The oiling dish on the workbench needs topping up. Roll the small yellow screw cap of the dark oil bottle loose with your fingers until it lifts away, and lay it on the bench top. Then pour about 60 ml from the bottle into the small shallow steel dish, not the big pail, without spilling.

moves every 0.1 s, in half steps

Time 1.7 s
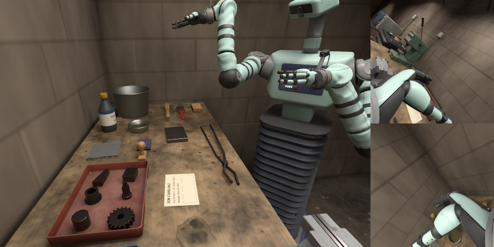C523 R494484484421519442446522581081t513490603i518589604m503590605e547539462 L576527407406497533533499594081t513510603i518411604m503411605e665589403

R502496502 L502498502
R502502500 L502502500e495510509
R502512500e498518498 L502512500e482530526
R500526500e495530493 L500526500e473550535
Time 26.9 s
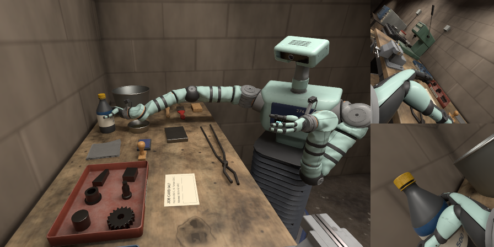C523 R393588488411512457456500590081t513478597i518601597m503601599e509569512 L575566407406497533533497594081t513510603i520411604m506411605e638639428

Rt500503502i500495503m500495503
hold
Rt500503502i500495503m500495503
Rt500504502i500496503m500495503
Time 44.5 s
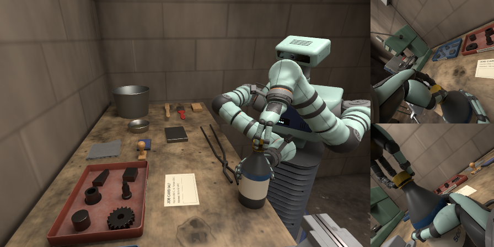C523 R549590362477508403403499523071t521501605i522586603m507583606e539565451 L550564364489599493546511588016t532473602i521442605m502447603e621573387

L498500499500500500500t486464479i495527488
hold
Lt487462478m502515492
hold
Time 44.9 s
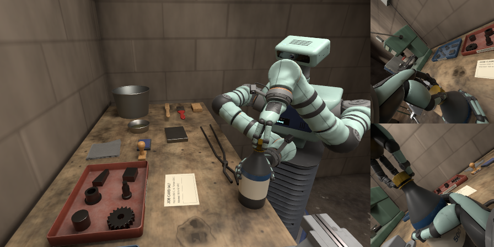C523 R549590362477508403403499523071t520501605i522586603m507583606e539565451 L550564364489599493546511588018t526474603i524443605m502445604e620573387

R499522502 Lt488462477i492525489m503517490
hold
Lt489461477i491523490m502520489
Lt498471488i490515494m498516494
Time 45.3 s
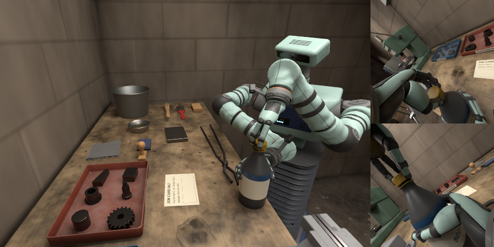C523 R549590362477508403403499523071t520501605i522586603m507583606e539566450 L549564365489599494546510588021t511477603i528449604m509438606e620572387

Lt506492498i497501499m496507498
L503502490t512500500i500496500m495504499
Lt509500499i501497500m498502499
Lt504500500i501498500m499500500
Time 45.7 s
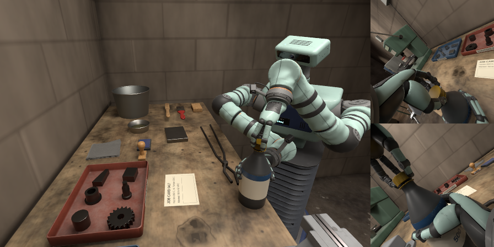C523 R549590362477508403403499523071t520501605i522586603m507583606e539565451 L550564364489599494546511588026t522480604i529443604m504440605e620572387

Lt502500500i500498500m500498500
Lt497505500i498494500m500493500
Lt492512500i496489500m501488500
Lt489515500i495488501m501488500
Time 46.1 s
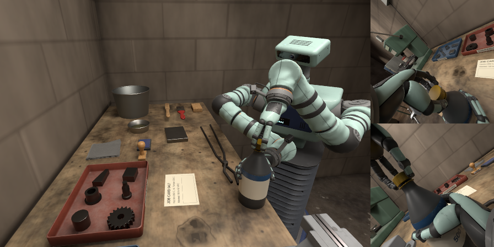C523 R549590362477508403403499523071t520501605i522586603m507583606e539565451 L550564364489599493546511588042t518487604i526435605m504432605e621573387

Lt493510501m501493500
Lt497503501i496496501m501499500
Lt499499500i496499500
L497496501503500499500t500502500i497495500m500497500
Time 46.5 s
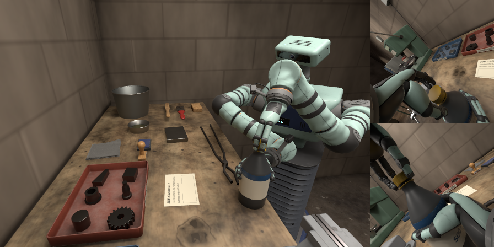C523 R549590362477508403403499523071t520501605i522586603m507583606e539565451 L550564364489599493546511588052t513493605i521429606m506428605e621573387

L494482503509500493500t500504500i498495500m500496500
L491470504510500487500m500496500
L491466504508500486500
L495470501506500490500
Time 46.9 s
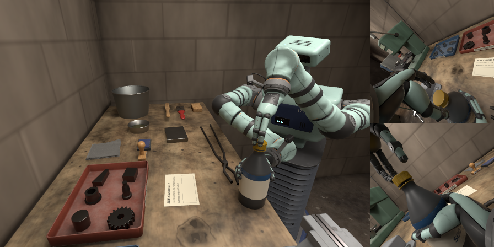C523 R549590362477508403403499523071t520501605i522586603m507583606e539565451 L548558365498600500546501589061t513498605i520424606m506424605e617563391

L498482499503500495500
hold
L500500500
hold
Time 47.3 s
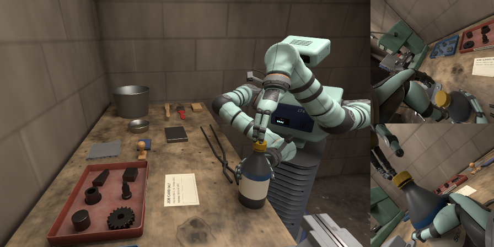C523 R549590362477508403403499523071t520501605i522586603m507583606e539565451 L549557365499600501546499589061t513498605i520424606m506424605e617559392

hold
hold
hold
L497502498
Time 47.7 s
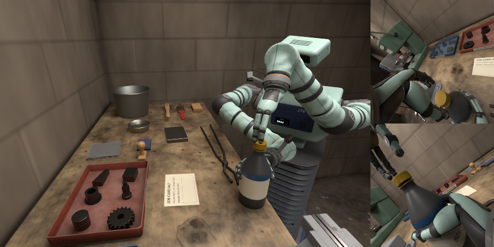C523 R549590362477508403403499523071t520501605i522586603m507583606e539565451 L549557365499600501546500589061t513498605i520424606m506424605e617559392

hold
hold
hold
Lt500501500i500498500m500502500
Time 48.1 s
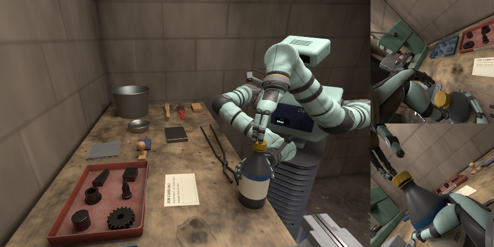C523 R549590362477508403403499523071t520501605i522586603m507583606e539565451 L548557365499600501546500589061t513498605i520424606m506424605e617559392

Lt500504500i498495500m499514495
Lt500508499i496490499m499529482
Lt500511499i494489498m500535464
Li495492498m500524464
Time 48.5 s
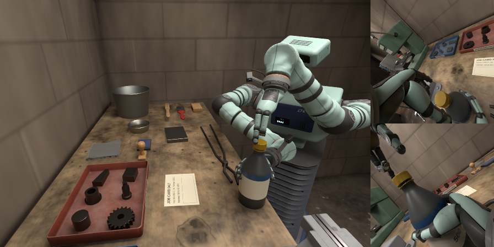C523 R549590362477508403403499523071t520501605i522586603m507583606e539565451 L548557365499600501546500589059t513507604i515413604m504458579e617559392

Lt500505499
hold
Lm500501497
hold
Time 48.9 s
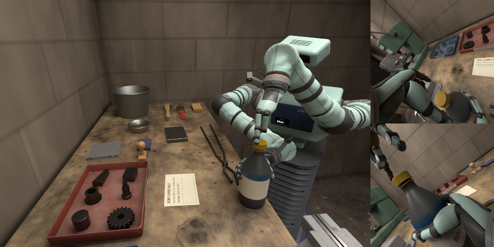C523 R549590362477508403403499523071t520501605i522586603m507583606e539565451 L548557365499600501546500589060t513510603i513411604m505463563e617559392

hold
hold
hold
hold
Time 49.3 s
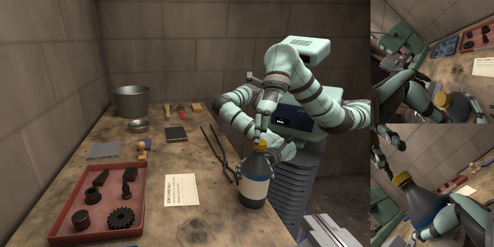C523 R549590362477508403403499523071t520501605i522586603m507583606e539565451 L548557365499600501546500589060t513510603i513411604m505464563e617559392

hold
L500508500t500490501i500511501
L501516498499500497500t500485501i500516501
L502520497t500485501i500516501
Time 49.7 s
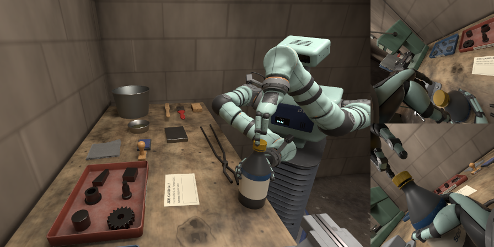C523 R549590362477508403403499523071t520501605i522586603m507583606e539565451 L549559365500600500546500589043t513499605i513424605m505464563e617561392

L502522497t500488500i500507500
L503520499498500499500t500494500i500506500
L503518499t500498500i500502500
L501510498t501487499i501514499m500500498
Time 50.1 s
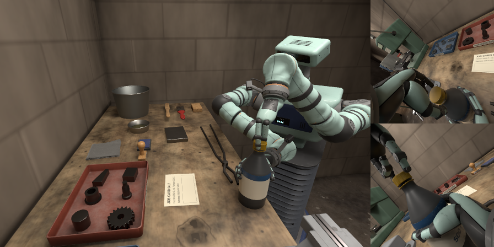C523 R549590362477508403403499523071t520501605i522586603m507583606e539565451 L549563365500600500546500589032t513491605i513431605m505464563e617566391

Lt500499500i500502500m500500499
L498502499t500491499i500510499
Lt499504500i499495500
hold
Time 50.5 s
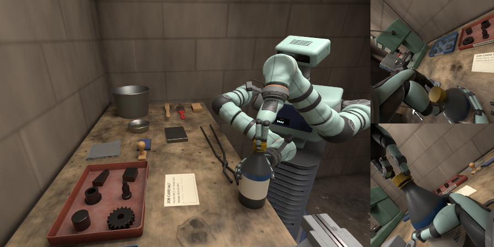C523 R549590362477508403403499523071t520501605i522586603m507583606e539565451 L549563365500600500546500589022t513485604i513437605m505464562e617566391

hold
Lt500495500i500504500
Lt500494500i500505500
hold
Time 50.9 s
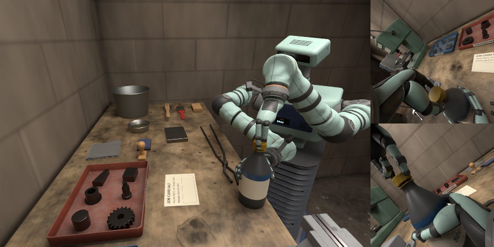C523 R549590362477508403403499523071t520501605i522586603m507583606e539565451 L549563365500600500546500589021t513484604i513437605m505464562e617566391

Lt500496500i500504500
Lt500496500i500504500
Lt500496500i500501500
Lt500499500i500499500
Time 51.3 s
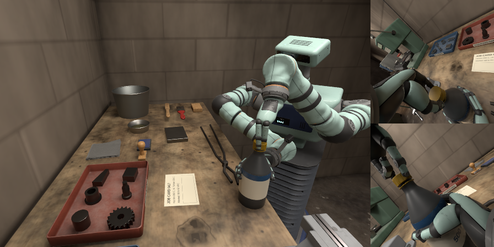C523 R549590362477508403403499523071t520501605i522586603m507583606e539565451 L549563365500600500546500589018t513481605i513438605m505464562e617566391

Lt500496499i500504499
Lt501491498i501510498m500500498
Lt501487497i501514498m500500497
hold
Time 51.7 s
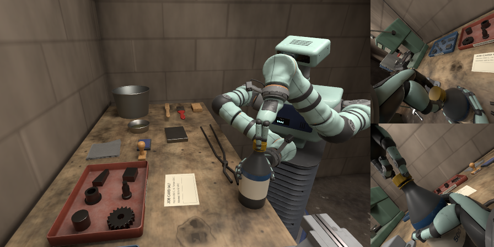C523 R549590362477508403403499523071t520501605i522586603m507583606e539565451 L549563365500600500546500589016t513480604i513439605m505464560e617566391

Lt501487497m500500497
Li502513497
Lm500500497
hold
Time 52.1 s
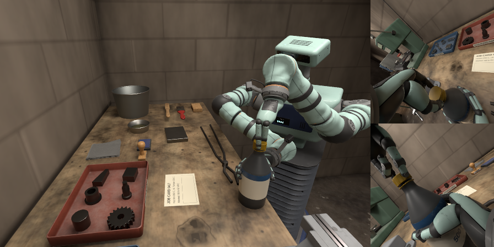C523 R549590362477508403403499523071t520501605i522586603m507583606e539565451 L549563365500600500546500589016t512480604i513440605m505463557e617566391

hold
Lm501500498
hold
hold
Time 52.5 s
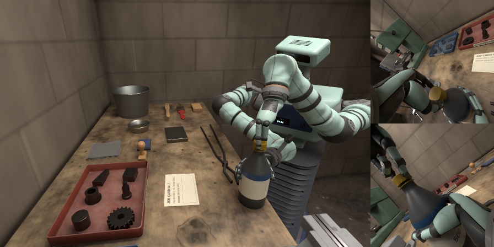C523 R549590362477508403403499523071t520501605i522586603m507583606e539565451 L549563365500600500546500589016t512480604i513440605m506463554e617566391

Lm500499498
hold
hold
hold
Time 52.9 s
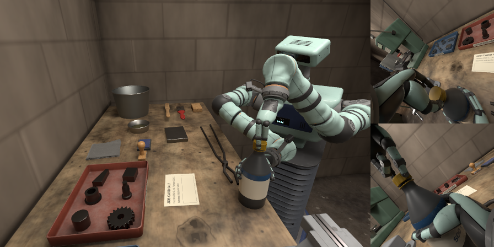C523 R549590362477508403403499523071t520501605i522586603m507583606e539565451 L549563365500600500546500589016t512480604i513440605m506462553e617566391

hold
hold
hold
Lt501493498i501507498m500500501
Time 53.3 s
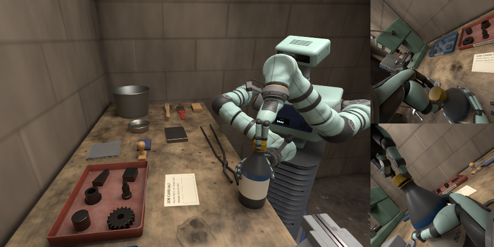C523 R549590362477508403403499523071t520501605i522586603m507583606e539565451 L549563365500600500546500589016t512480604i513440605m506462553e617566391

Lt500504500i500496500m500500502
Lt498505500i502495500
Lt493503500i507497500m500500502
Lt487498500i512502500m500500502
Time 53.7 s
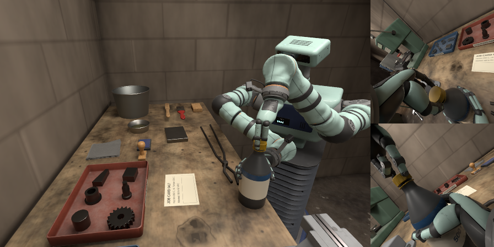C523 R549590362477508403403499523071t520501605i522586603m507583606e539565451 L549563365500600500546500589022t508484604i518435605m506463555e617566391

Lt485494500i514506500
Lt489492500i510508500m500500502
Lt498490500i502509499
Lt507486500i495513498
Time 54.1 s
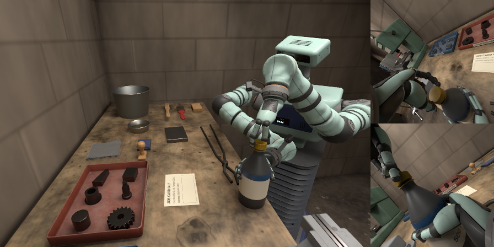C523 R549590362477508403403499523071t520501605i522586603m507583606e539565451 L549563365500600500546500589009t497475605i529444605m506463557e617566391

Lt511484498i492515496
Lt513490499i493512497m500500501
Li493511497
Lt513491498i492511496
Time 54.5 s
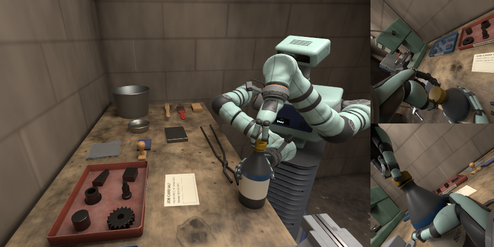C523 R549590362477508403403499523071t520501605i522586603m507583606e539565451 L549563365500600500546500589009t500475605i526444605m506463558e617566391

Lt513490498i492512496
Lt513489497i492512496
Lt513487496i493513496
Lt512486495i493514495
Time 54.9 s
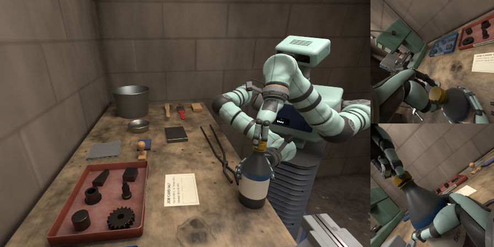C523 R549590362477508403403499523071t520501605i522586603m507583606e539565451 L549563365500600500546500589015t508479605i519441606m506463558e617566391

Lt511485495i495514496
Li497515496
Lt503501500i497499500
Lt501504500i498496500
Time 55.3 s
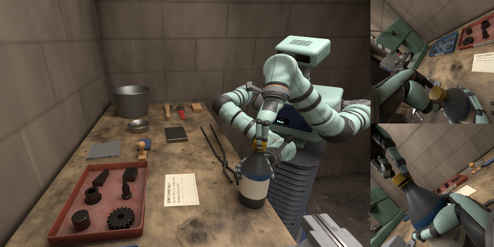C523 R549590362477508403403499523071t520501605i522586603m507583606e539565451 L549563365500600500546500589018t514481605i512439605m506463558e617566391

Lt500504500i499495500
Lt495503500i504497500
Lt488500500i511501500
Lt484495500i516505500
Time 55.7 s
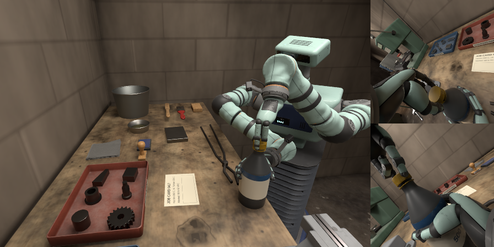C523 R549590362477508403403499523071t520501605i522586603m507583606e539565451 L549563365500600500546500589022t506484605i519436606m506463558e617566391

Lt485493500i514507500
Lt494491499i507508499
Lt504487499i498512498
Lt510484498i492515496
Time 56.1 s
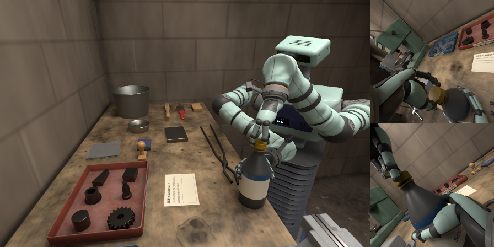C523 R549590362477508403403499523071t520501605i522586603m507583606e539565451 L549563365500600500546500589007t498474604i528445605m506463558e617566391

Lt512490500
Lt512491499i493511497
Lt512491499i493511497
Lt512490497i492511496
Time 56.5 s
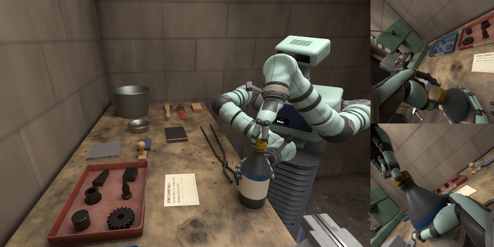C523 R549590362477508403403499523071t520501605i522586603m507583606e539565451 L549563365500600500546500589010t501476605i525444605m506463558e617566391

Lt512489497i492512496
Lt513488496i492512495
Lt512487496i493513496
Lt511485496i494514496
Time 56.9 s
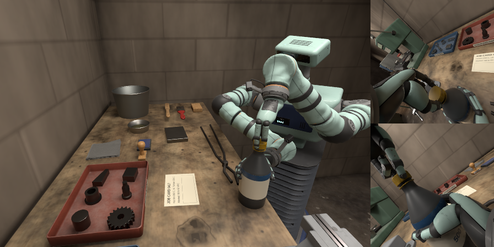C523 R549590362477508403403499523071t520501605i522586603m507583606e539565451 L549563365500600500546500589015t509479605i516440605m506463558e617566391

Lt509484495
Lt504500500i497500500
Lt502503499i499497500
Lt501505500i499495500
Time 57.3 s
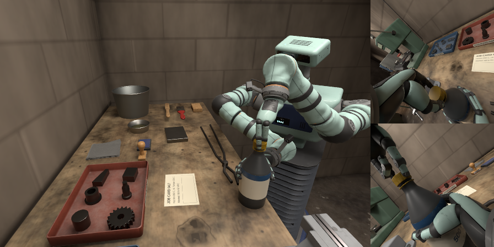C523 R549590362477508403403499523071t520501605i522586603m507583606e539565451 L549563365500600500546500589019t514482605i512438605m506463558e617566391

Lt498503500i502497500
Lt491501500i508499500
Lt485497500i514503500
Lt484493500i516507500
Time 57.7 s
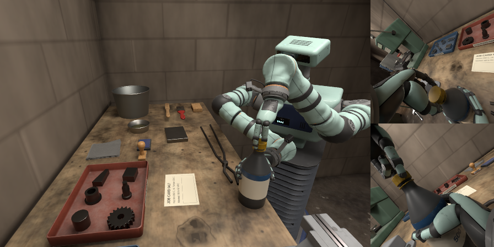C523 R549590362477508403403499523071t520501605i522586603m507583606e539565451 L549563365500600500546500589021t503483605i523437606m506463558e617566391

Lt490492500i510508500
Lt500489500i501511499
Lt508485499i493514497
Lt511484498i492515496
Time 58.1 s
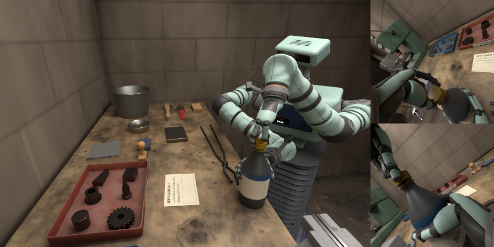C523 R549590362477508403403499523071t520501605i522586603m507583606e539565451 L549563365500600500546500589007t498474605i528445605m506463558e617566391

Lt512490499i493511497
Li493511496
Lt513491498i492511496
Lt513490497i492511495
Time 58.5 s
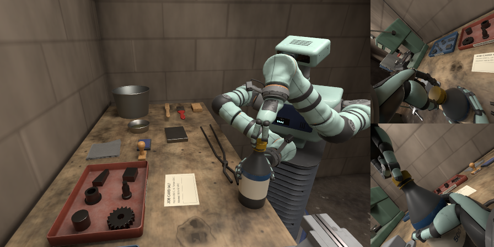C523 R549590362477508403403499523071t520501605i522586603m507583606e539565451 L549563365500600500546500589011t502476605i524443606m506463558e617566391

Lt513489496i492512495
Lt513487496i493513496
Li494513496
Lt510485495i495514496
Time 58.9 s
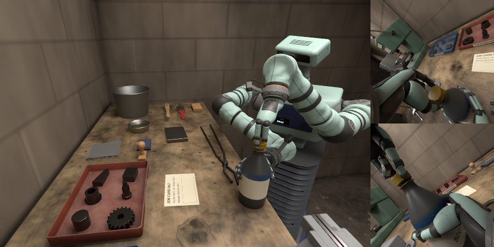C523 R549590362477508403403499523071t520501605i522586603m507583606e539565451 L549563365500600500546500589016t510480605i516440605m506463558e617566391

hold
Lt503501499i497498500
Lt501504500i498495500
Lt499504500i500495500
